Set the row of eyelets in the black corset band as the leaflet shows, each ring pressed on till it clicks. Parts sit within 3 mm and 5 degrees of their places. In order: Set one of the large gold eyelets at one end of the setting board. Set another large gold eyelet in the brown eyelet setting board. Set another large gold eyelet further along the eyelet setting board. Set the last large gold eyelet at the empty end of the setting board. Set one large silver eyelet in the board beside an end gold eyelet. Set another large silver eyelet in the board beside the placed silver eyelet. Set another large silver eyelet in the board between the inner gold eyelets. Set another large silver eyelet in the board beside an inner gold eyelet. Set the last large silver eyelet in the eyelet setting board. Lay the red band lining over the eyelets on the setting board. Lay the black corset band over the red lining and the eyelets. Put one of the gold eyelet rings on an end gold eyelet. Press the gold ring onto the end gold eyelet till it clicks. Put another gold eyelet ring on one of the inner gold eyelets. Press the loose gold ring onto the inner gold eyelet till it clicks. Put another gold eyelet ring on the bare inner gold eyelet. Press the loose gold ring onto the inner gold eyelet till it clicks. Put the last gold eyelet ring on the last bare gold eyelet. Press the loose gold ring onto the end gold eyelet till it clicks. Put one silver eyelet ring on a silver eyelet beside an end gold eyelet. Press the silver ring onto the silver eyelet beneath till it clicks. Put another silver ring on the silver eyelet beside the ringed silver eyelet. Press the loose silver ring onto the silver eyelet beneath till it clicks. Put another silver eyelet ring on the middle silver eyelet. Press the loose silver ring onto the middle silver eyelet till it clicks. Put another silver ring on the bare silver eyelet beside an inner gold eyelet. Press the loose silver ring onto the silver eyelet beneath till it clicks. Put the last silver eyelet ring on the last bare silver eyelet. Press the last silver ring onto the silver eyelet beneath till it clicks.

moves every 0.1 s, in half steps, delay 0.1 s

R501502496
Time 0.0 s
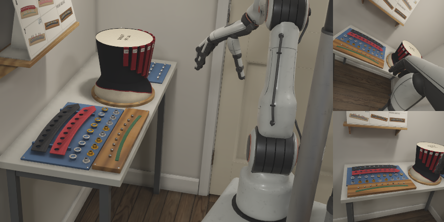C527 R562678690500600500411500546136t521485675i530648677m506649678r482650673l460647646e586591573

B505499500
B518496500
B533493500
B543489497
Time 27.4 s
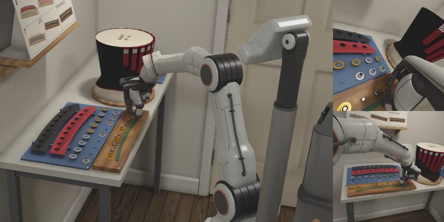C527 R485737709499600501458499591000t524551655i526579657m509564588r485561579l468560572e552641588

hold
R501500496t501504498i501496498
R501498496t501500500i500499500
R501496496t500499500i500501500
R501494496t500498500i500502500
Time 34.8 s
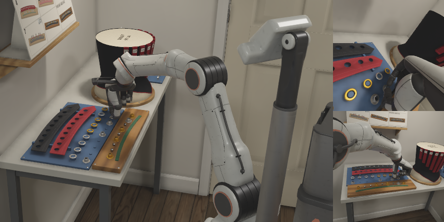C527 R466738708500600501474499596000t525551654i527580656m509561601r486557590l470556581e542646593

R532472456500490500500m500500496r500500496
R548484436500486500500m500500496r500501496l500501497
R554496426500482500500m500500496r500501496l500501497
R549502434499484502500m500500496r500501496l500501497
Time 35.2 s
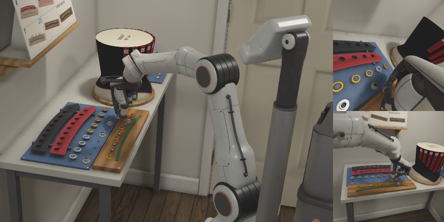C527 R474733698500600501465499594000t525551655i526580657m509561595r486558585l470558576e549640584

R533500455497490501500m500501496r499501496l500501497
R516502477498494499500
Rm500502498r499502498l500501498
hold
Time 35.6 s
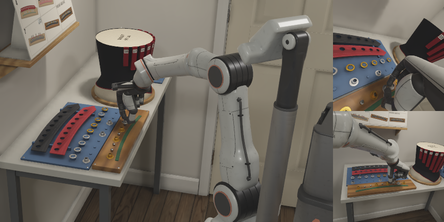C527 R479733690499600501459498591000t525551655i526580657m509563590r486559580l469559573e556636576

hold
R501510498
R501518498
R499520497
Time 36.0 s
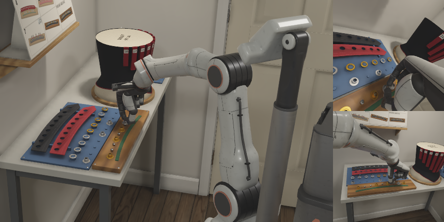C527 R479735690499600501459499591000t525551655i526580657m509564589r486560580l469560572e555637576

R499514497
hold
hold
hold
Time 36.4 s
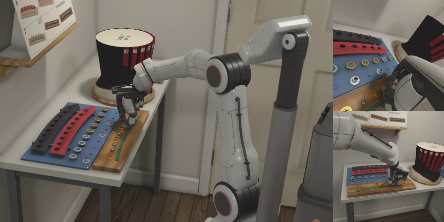C527 R479737690499600501459499591000t525551655i526579657m509564589r486560580l469560572e555637577

Rt501508496i502492496
R501498496t500499500i500499500
Ri500501500
R499494497t500498500i499502500
R497486498500502500500t500497500i500503500
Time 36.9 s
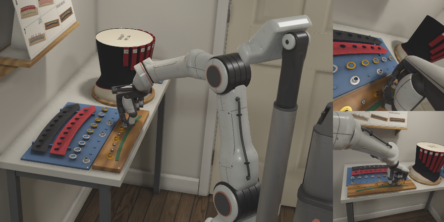C527 R479737690499600501459499591000t525550655i526580657m509564589r486560580l469560572e555637577

R489480502500504500500t500498500i500503500m500499506r500500504l501498504
R460484514500512500500t500498500i500505500m500498510r500498505l500498504
R433494525500520500500m500498511r501496506l501497508
R431506524500520500500m500500504r500498507l500499505
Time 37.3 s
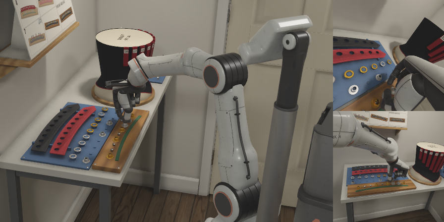C527 R473733693499600500465499594004t525548655i526585657m509562597r486558584l469558576e553638579

R449510519501516498500m500500503r500500506l500500504
R474508509m500500503r500501505l500500502
R491502499502502501500m500500503r500500503l501500502
R501500496m500500503r500500503l501500502
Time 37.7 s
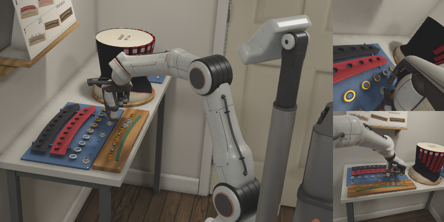C527 R464735697500600500474500596005t525547655i526587657m509561603r486557592l469556582e544642586

Rl501500502
R502504497l500499502
R502516497l500499501
R502526497t500503500i500497500m500501501
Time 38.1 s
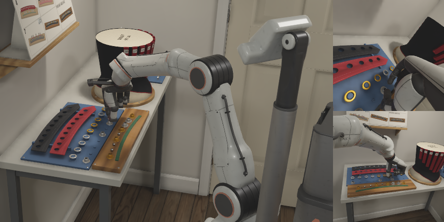C527 R464736697499600500474500596005t525547655i526587657m509561605r486557594l469556584e544642585

R502524497t500505500i500495500
R502512497i500495500
R502504497t499503500i500494500
Rt500503500i501494500
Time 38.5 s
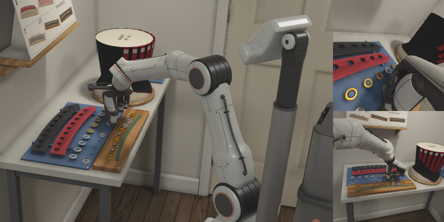C527 R464740697499600500474500596000t525552655i526582657m509562605r486557594l469556584e544643586

Rt500499500i500499499
Rt501504497i501495496m500500498r500500498l501500499
R501500496t502510494i502490493m500499495r500500496l501501496
R501486496t502515492i503486492r500500496
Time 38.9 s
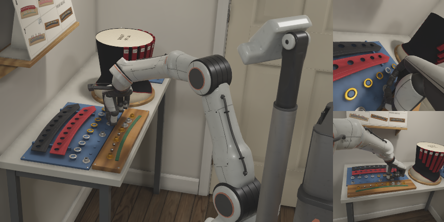C527 R464740697499600500474500596000t524551655i526580657m509562604r486557593l470556584e544643586

R503472492m500500495r500500496l501501496
R510466478502496501500m500500495r500500496l501501497
R518474459500492500500m500500496r500500496l501501497
R527486438500490500500m500500496r500501496l500501497
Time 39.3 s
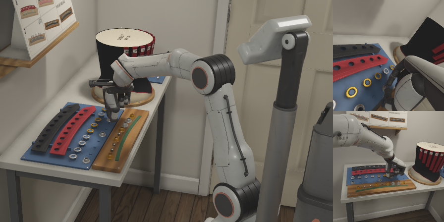C527 R465734694499600501472499596000t524551655i527580657m509562597r486557587l470557578e546641584

R534496427500488500500m500500496r500501496l500501497
R537500419500488500500m500500496r499501496l500501497
R535502422498488499500m500501496r499501496l500501497
R527502438498490499500
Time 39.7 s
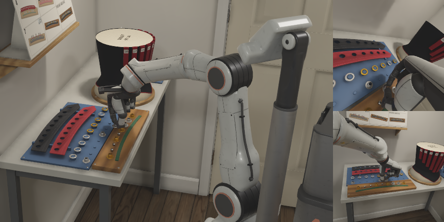C527 R472733679499600501464498593000t524551655i527580657m509562592r486558582l470559574e555636572

R518502459498492499500i502486493m500502498r500502498
R510502478
R504502491
Rt503515492i502486492r499502499l500500499
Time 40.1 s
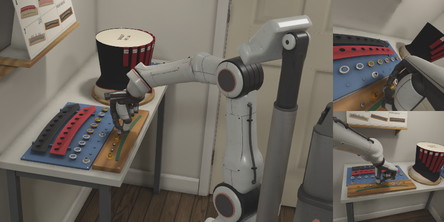C527 R475733671499600501459498591000t524551655i527580657m509564590r486560580l469559573e561634565

hold
hold
R499510497
R499518497
